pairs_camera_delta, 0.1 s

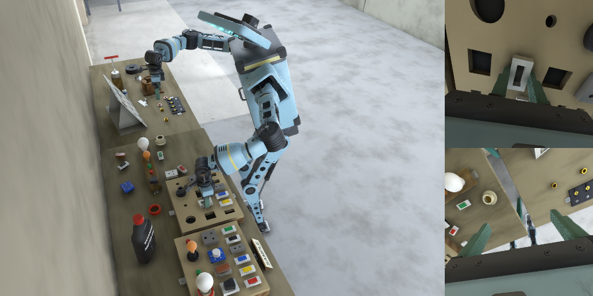R -358 -312 1971, 1 78 63, -11 -62 77, 110. L -76 243 1592, 2 78 63, -34 -58 74, 32. Base. Camera 1258, -2 -78 -63

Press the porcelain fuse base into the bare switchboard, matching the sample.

R: position x=+0 y=+1 z=+0 rotation rx=+0.1 ry=+0.0 rz=+0.0 | L: position x=+0 y=+9 z=+8 rotation rx=+0.2 ry=+0.1 rz=+0.0 grip=-10 | base forward=+0 left=+0 turn_left=+0.0
